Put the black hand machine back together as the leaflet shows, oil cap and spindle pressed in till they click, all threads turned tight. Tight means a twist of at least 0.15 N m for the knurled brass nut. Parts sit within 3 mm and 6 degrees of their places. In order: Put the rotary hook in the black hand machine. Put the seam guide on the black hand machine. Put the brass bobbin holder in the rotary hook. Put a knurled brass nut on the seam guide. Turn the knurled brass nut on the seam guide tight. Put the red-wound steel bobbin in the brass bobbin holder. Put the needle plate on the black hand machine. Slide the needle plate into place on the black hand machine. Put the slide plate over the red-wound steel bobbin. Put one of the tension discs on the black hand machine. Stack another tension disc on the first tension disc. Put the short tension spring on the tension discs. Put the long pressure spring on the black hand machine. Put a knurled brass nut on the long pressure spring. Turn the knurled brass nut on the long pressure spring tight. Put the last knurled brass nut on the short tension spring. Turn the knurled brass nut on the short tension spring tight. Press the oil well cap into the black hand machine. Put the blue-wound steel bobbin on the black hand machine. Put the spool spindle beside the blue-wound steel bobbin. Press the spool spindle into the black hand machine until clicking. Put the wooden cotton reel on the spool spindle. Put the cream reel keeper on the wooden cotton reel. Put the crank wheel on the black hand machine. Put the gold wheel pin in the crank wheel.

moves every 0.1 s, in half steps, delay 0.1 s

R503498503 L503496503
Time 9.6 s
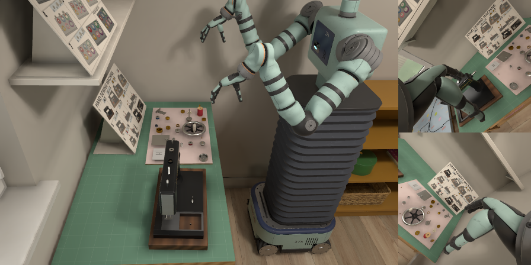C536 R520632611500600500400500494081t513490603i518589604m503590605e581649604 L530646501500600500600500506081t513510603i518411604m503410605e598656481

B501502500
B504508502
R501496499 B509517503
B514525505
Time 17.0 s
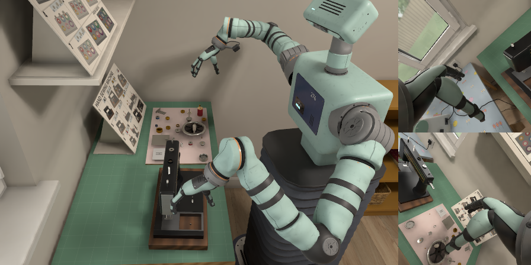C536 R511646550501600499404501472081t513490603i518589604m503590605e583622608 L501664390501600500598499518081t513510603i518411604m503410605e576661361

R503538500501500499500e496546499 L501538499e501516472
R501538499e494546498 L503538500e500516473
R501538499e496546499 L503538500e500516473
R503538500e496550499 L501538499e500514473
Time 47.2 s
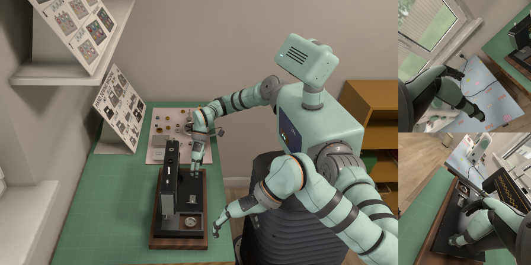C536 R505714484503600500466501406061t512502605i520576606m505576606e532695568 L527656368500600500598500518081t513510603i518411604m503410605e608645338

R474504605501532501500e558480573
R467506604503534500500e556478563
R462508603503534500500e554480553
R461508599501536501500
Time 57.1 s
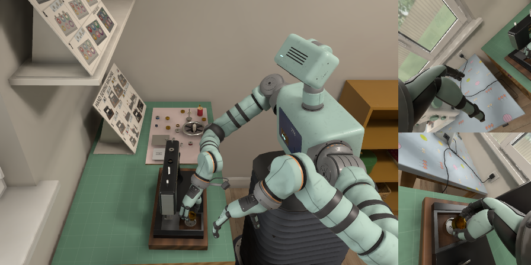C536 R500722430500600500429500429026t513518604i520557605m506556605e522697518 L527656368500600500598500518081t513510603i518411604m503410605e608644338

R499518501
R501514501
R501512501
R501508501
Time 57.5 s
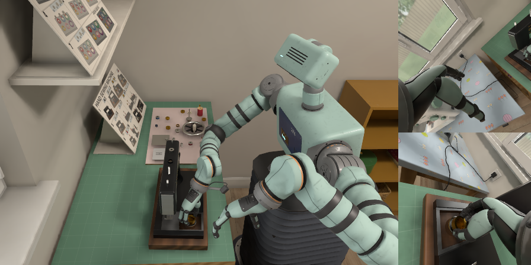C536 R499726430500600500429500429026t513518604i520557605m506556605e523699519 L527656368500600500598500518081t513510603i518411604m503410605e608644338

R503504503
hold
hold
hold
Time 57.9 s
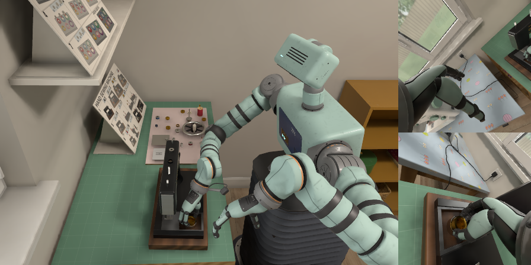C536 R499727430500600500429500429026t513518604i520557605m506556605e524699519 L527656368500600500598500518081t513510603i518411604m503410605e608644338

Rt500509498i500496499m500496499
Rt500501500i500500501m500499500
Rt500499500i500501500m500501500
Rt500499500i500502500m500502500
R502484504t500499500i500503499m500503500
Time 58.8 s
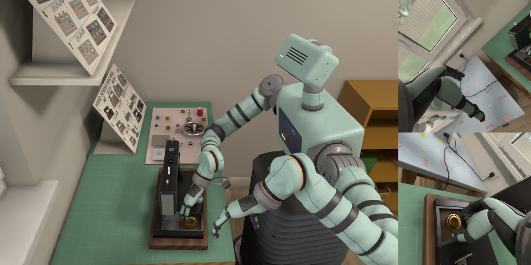C536 R501722434500600500428500431040t513511604i520564605m506564605e523699521 L527656368500600500598500518081t513510603i518411604m503410605e608644338

R530474593500514500500
R523480603501514499500
R516486608501514499500e514506584
R511490608503514500500
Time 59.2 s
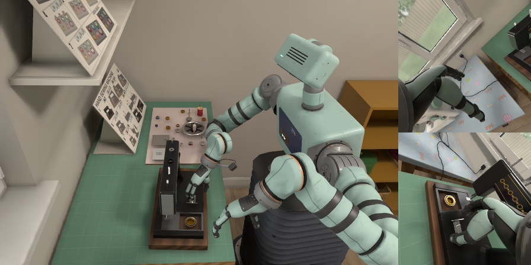C536 R507717454500600499421499438052t513507604i520571605m506572605e526703535 L527656368500600500598500518081t513510603i518411604m503410605e608644338

R505492609503514500500
R498494608501514499500
R494498609501514499500
R488500610503514500500
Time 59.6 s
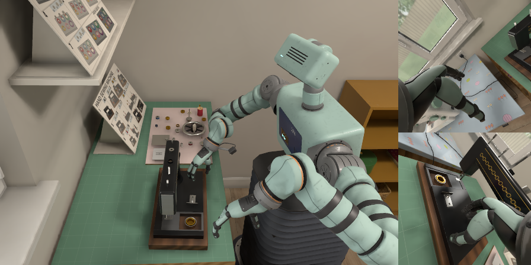C536 R507715477500600499415500447052t513507604i520572605m506572605e531703555 L527656368500600500598500518081t513510603i518411604m503410605e608644338

R483500610503514500500
R480502607503514500500
R477504605500514500500
R472504604500514500500e564466575
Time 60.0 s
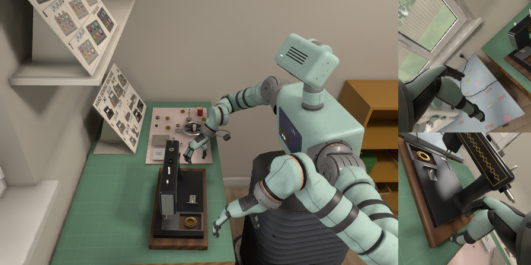C536 R503716501500600500410500456052t513507604i520572605m506572605e542697577 L527656368500600500598500518081t513510603i518411604m503410605e608645338

R469504604501516501500e562466563
R465506603501516501500e557464553
R464508601501516501500e552466544
R461510599501516501500e545472534
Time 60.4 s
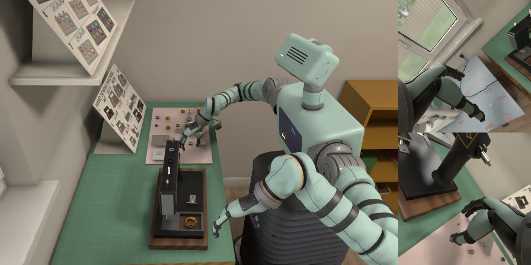C536 R496718523500600499406500466052t513507604i520572605m506572605e556688592 L527656368500600500598500518081t513510603i518411604m503410605e608644338

R459510597500516500500e537478525
R458510596500516500500e529482518
R458510596501516501500e522488511
R455512596501516501500e513492506
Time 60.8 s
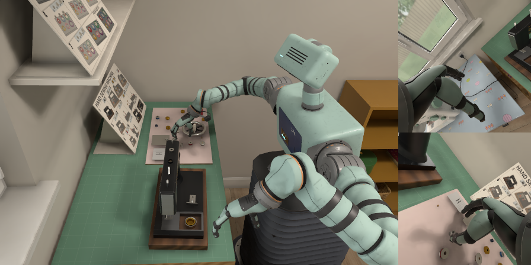C536 R487720545500600499403500477052t513507604i520572605m506572605e565683598 L527656368500600500598500518081t513510603i518411604m503410605e608645338

R455512593503516500500e504496501
R454514591503516500500
R456514586501516501500
R459514576501514501500
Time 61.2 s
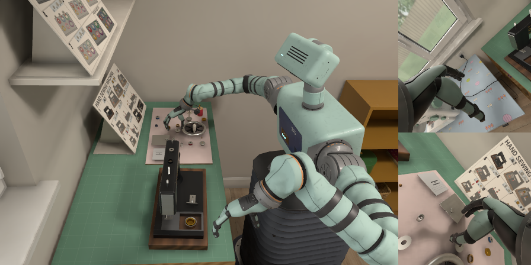C536 R477724565501600500401501489052t513507604i520572605m506572605e567681599 L527656368500600500598500518081t513510603i518411604m503410605e608644338

R464514565501512501500
R473514551501510501500
R481514539501508501500
R489512525501506501500
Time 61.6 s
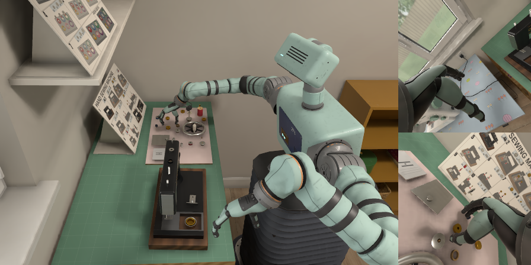C536 R469727579500600500400500498052t513507604i520572605m506572605e564682599 L527656368500600500598500518081t513510603i518411604m503410605e608644338

R494510513
R498504506
hold
hold
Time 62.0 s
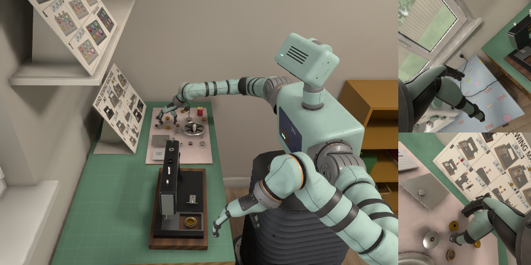C536 R468729582500600500400500499052t513507604i520572605m506572605e563683598 L527656368500600500598500518081t513510603i518411604m503410605e608644338

hold
hold
R503496497
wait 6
R500510500t500507500i500494500m500495500
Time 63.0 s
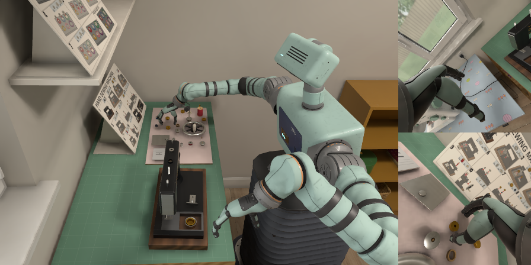C536 R468729581500600500400500499052t513507604i520572605m506572605e563683598 L527656368500600500598500518081t513510603i518411604m503410605e608644338

R501522501t500512500i500488500m500489500
R501524501t500513500i500487500m500488500
R501522501t500511500i500488500m500488500
R503516500t500510500i500490500m500489500
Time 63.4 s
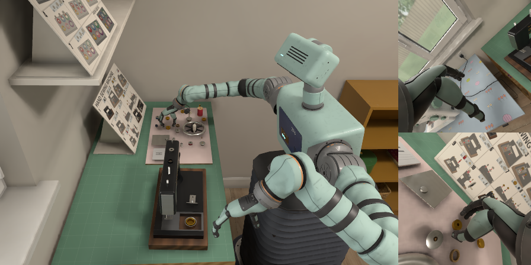C536 R468733582500600500400500499033t513516605i520562605m506563605e563685597 L527656368500600500598500518081t513510603i518411604m503410605e608644338

R503508500t500501500i500499500m500499500
Rt500506498i499497499m499497499
Rt501510497i499496499m499496498
Rt501513496i499493498m500494498
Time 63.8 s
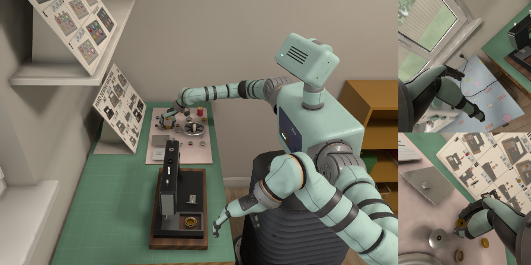C536 R468736582500600500400500499020t513523604i520555605m506556605e563686596 L527656368500600500598500518081t513510603i518411604m503410605e608644338

Rt501509498i499495499
Rt500506499i500496499m500496499
hold
Ri500497499
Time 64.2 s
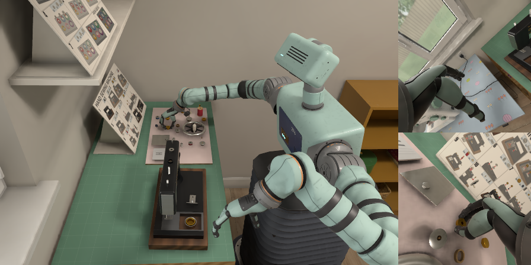C536 R468736582500600500400500499017t513525604i520553605m506555604e563686596 L527656368500600500598500518081t513510603i518411604m503410605e608644338

R501484496t501508498i499497499m500496499
R502468489500502500500
R505456470
R510448453
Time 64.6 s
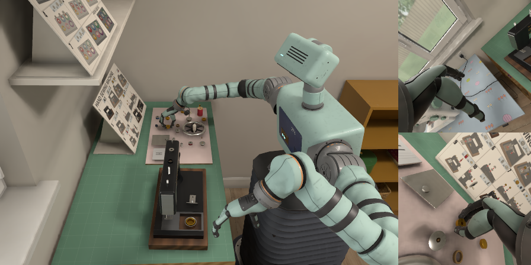C536 R468733580500600500400500500017t513525604i520553605m505555605e563685596 L527656368500600500598500518081t513510603i518411604m503410605e608644338

R516442434500498500500
R521440422499496499500t501510497i499495499m500494498e487488502
R529444416499494499500t501511497
R535450416500494500500t501512497i499494499
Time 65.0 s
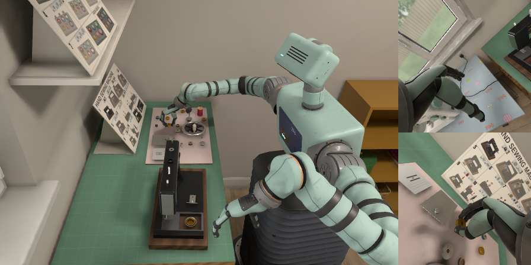C536 R471722567500600500400500499017t513525604i520553605m506555605e562682598 L527656368500600500598500518081t513510603i518411604m503410605e608644338

R540454415499494499500m499494498
R546460415499492499500
R549464415
R553470413499494499500
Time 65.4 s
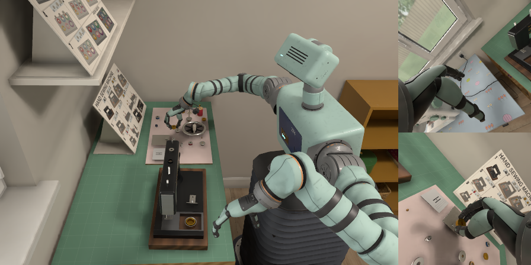C536 R479712548500600501400500494016t513525604i520553605m505555605e558678598 L527656368500600500598500518081t513510603i518411604m503410605e608644338

R554476412e463506481
R553482413e454514473
R551488412e444516464
R551492409499500499500e436520451
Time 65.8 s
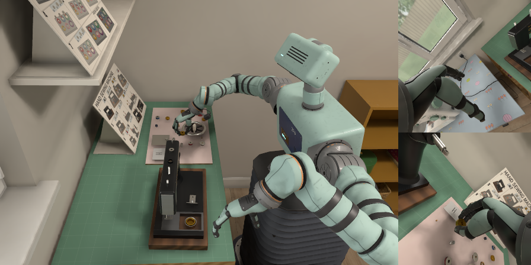C536 R490707529499600500400500492016t513525604i520553605m505555605e550679594 L527656368500600500598500518081t513510603i518411604m503410605e608644338

R547496408499502499500e428526436
R543500407499506499500e424528422
R537504404499508499500
R531506402500508500500
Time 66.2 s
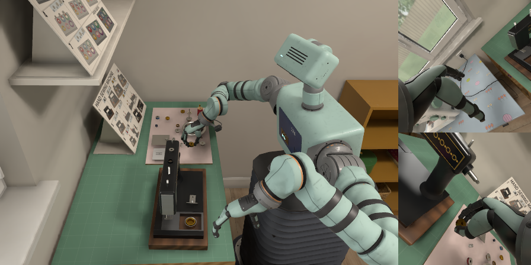C536 R499707509500600500400500495016t513525604i520553605m505555605e535684581 L527656368500600500598500518081t513510603i518411604m503410605e608644338

R524508401500510500500e420490394
R518508401499512499500e417456395
R512510401499512499500e424436393
R507512402499512499500e438432389
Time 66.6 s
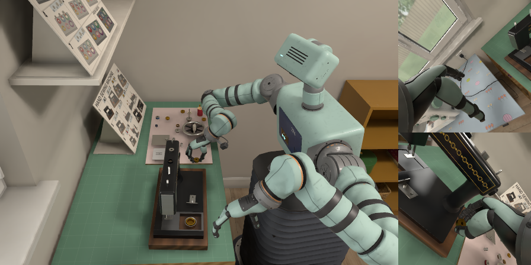C536 R504710487500600501400500502016t513525604i520553605m505555605e517681559 L527656368500600500598500518081t513510603i518411604m503410605e608644338

R501512405499510499500e455438391
R496512411497510497500e474458400
R492510421496508499500
R490508433
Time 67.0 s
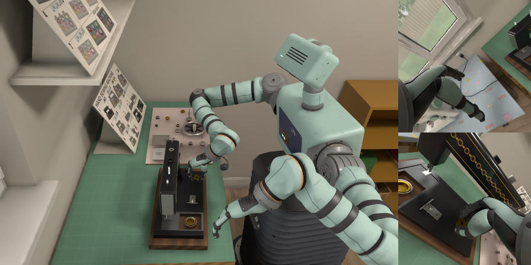C536 R504714466500600502401500510016t513525604i520553605m505555605e506667534 L527656368500600500598500518081t513510603i518411604m503410605e608644338

R493508448499502499500
R495510461499504499500t500511497
R495508472
R498504485
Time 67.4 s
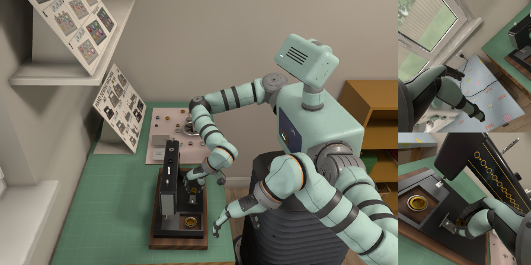C536 R502716453500600501401500513016t513525604i520553605m505555605e507669522 L527656368500600500598500518081t513510603i518411604m503410605e608644338

R498500496497500500500t500509497i500496498
Rt500507498i500497499m500496499
hold
R503498503
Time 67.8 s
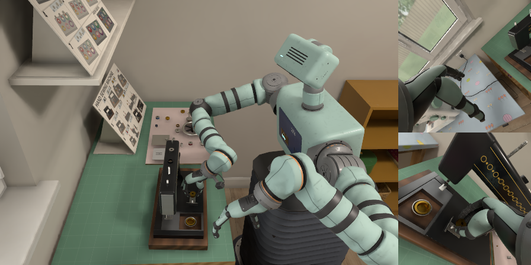C536 R501717451500600500401500514016t512525604i520552605m505555605e507670520 L527656368500600500598500518081t513510603i518411604m503410605e608644338

hold
Rt501508498i499496499m500494498
hold
R502498504
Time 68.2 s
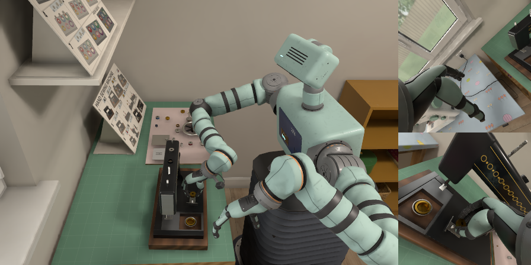C536 R501717451500600500401500514016t512525604i520553605m505555605e508670520 L527656368500600500598500518081t513510603i518411604m503410605e608644338

hold
hold
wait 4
R501506501
R500518500
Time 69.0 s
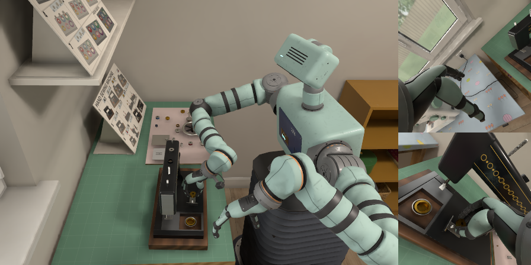C536 R501717451500600500401500514016t512525604i520553605m505554605e508670521 L527656368500600500598500518081t513510603i518411604m503410605e608644338

R500516500
R501510501
hold
hold
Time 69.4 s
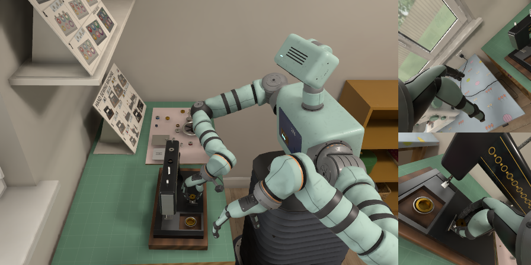C536 R501721451500600500401500514016t512525604i520553605m505554605e508673521 L527656368500600500598500518081t513510603i518411604m503410605e608644338

hold
R501500501e504512501
R501502501
R500502503
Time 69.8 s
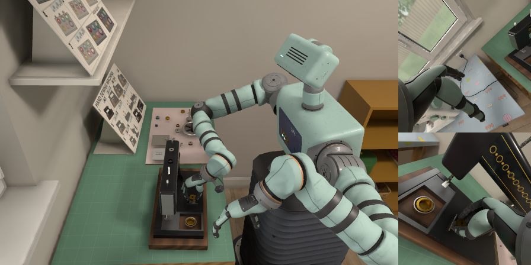C536 R501722451500600500401500514016t512525604i520553605m505554605e509674521 L527656368500600500598500518081t513510603i518411604m503410605e608644338

R502502504
R503502503
hold
hold
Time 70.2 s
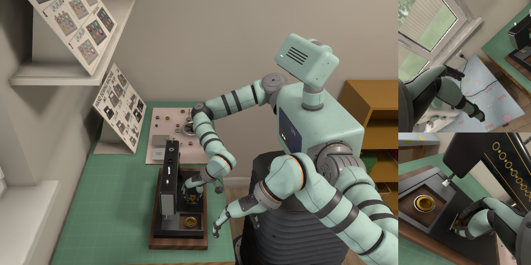C536 R501723451500600500401500514016t512525604i520553605m505554605e509675521 L527656368500600500598500518081t513510603i518411604m503410605e608644338

hold
R500500503
R500504503
hold
R501498501
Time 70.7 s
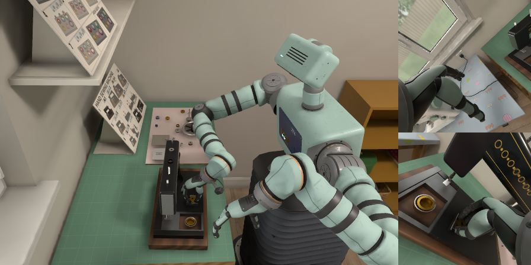C536 R501724451500600500401500514016t512524604i520552605m505554605e509676521 L527656368500600500598500518081t513510603i518411604m503410605e608644338

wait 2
Rt501505499i500498499m500497499
Rt500501500i501500500m500499500
Rt500499500i500501500m500501500
R503496503500498500500t500498500i500502500m500502500
R503486505500486500500t500498500i500503500m500503500
R505476507500474500500t500497500i500503500m500503500
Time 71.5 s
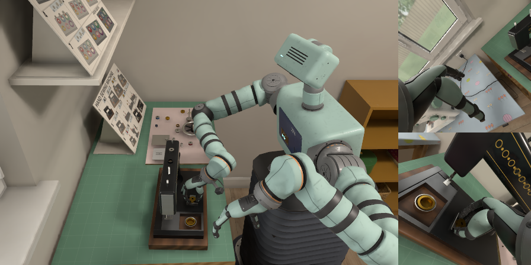C536 R501723451500600500401500512020t512522605i520554605m505556605e509676521 L527656368500600500598500518081t513510603i518411604m503410605e608644338

R508480509500468500500t500492500i500509500m500508500
R506490511500468500500t500492500i500510500m500508500
R506496511500470500500
R506496511500474500500t501497500
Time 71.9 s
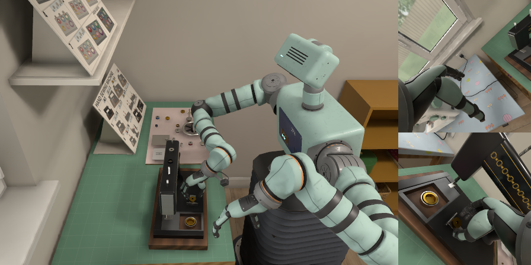C536 R502720452500600501401500488035t512515605i520563605m505563605e509676528 L527656368500600500598500518081t513510603i518411604m503410605e608644338

R505498507499486499500
R503504503
R503510503
R503514505
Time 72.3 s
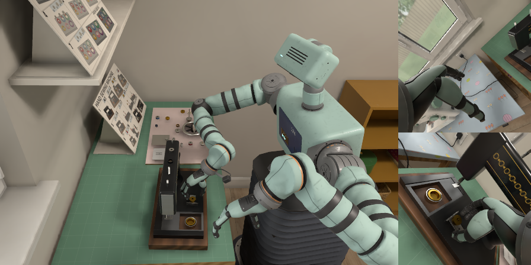C536 R502721453501600500402501479039t513513605i520565605m505565605e509677532 L527656368500600500598500518081t513510603i518411604m503410605e608644338

R506510505
R513502506
R513498512
R509498516
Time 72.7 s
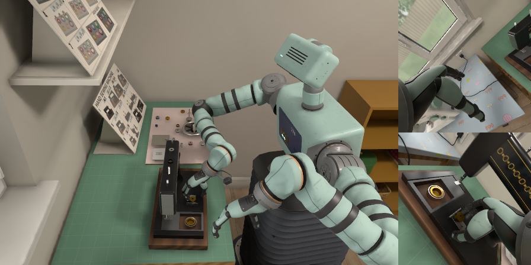C536 R504723454500600500402500479041t513513605i520569605m505565605e510678532 L527656368500600500598500518081t513510603i518411604m503410605e608644338

R512498519
R517498517i499494501
R520498510i499492501
R523498501500498500500i500490500
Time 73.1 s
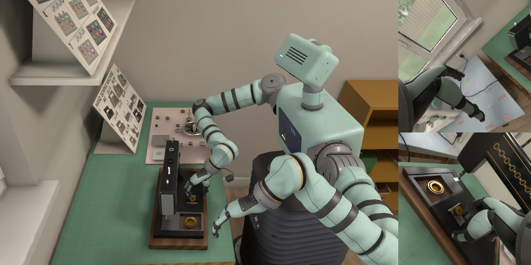C536 R506724457500600500402500480042t513513605i520572606m505565605e510679535 L527656368500600500598500518081t513510603i518411604m503410605e608644338

R522498496i500489499
R522498487i501489499
R517498481i503490499
R511496478
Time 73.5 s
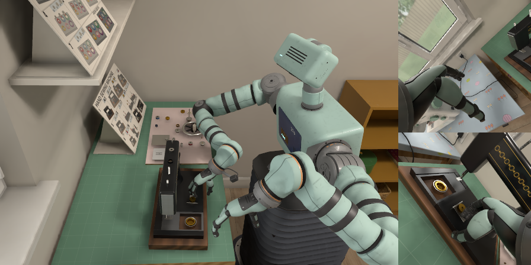C536 R510724456500600500402500479037t513513605i518560605m505565605e510679533 L527656368500600500598500518081t513510603i518411604m503410605e608644338

R509492487i502502500
R510488495i500506501m501502500
R495484512
R477482523m501501500
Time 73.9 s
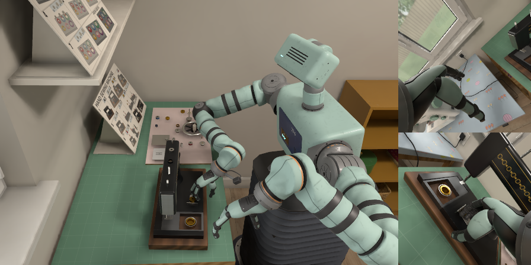C536 R511722454500600500402500479038t513513605i520563605m505565605e510679530 L527656368500600500598500518081t513510603i518411604m503410605e608644338

R462490507i500502500
R457500486
R472510486
R493512496
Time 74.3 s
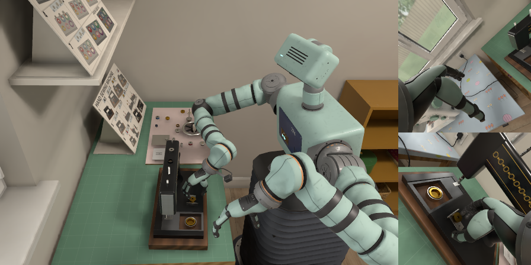C536 R503722454501600500402501479040t513513605i520565606m506566605e510678532 L527656368500600500598500518081t513510603i518411604m503410605e608644338

R507508504
R513502506
R512500513
R511498518
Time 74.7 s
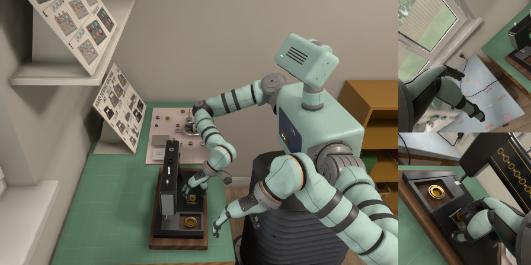C536 R504724454500600500402500479041t513513605i520569606m506566605e510679532 L527656368500600500598500518081t513510603i518411604m503410605e608644338

R511498518i499495500
R516498515i499493499
R520498510i499491499
R523498504i499490499
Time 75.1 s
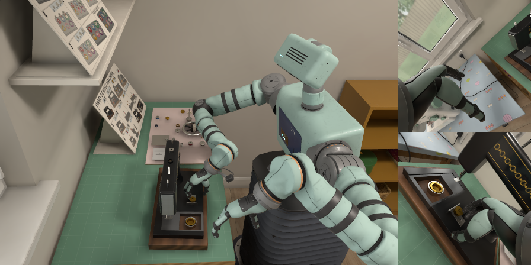C536 R506724457500600500402500479043t513513605i520572605m506566605e510679535 L527656368500600500598500518081t513510603i518411604m503410605e608644338

R525496496i500489499
R522496487
R517496481i502492499
R510496480i502498500
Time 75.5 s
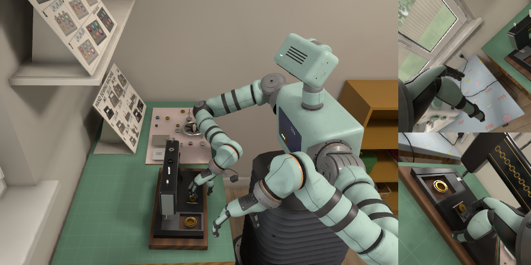C536 R510724456500600500402500479037t513513605i518560604m506566605e511680533 L527656368500600500598500518081t513510603i518411604m503410605e608645338

R509494487i502502501
R511490496i501505501
R495484512i500505501
R476480521i500504500
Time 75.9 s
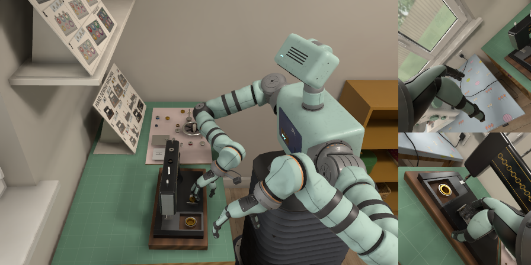C536 R511722454500600500402500479038t513513605i520563605m506565605e511680530 L527656368500600500598500518081t513510603i518411604m503410605e608644338

R462488507i500502500
R457500486
R472510486
R493514496
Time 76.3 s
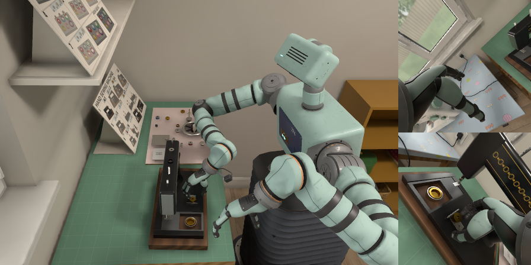C536 R503722454500600500402501479040t513513605i520565605m506566605e510678533 L527656368500600500598500518081t513510603i518411604m503410605e608644338

R507510504
R513502506
R512498513
R511498518
